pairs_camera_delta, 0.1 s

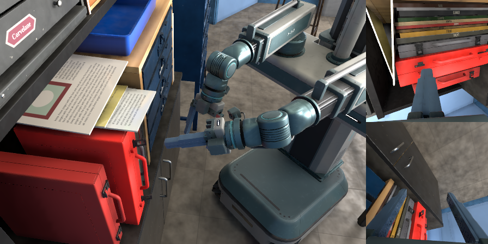R 47 48 903, -24 85 46, 73 48 -49, 80. L -30 50 690, -94 15 32, 32 72 61, 0. Camera 1418, 1 -73 -69

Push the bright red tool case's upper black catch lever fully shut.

R: position x=+0 y=+0 z=+0 | L: position x=-28 y=-17 z=+18 rotation rx=+0.0 ry=+0.1 rz=+0.0
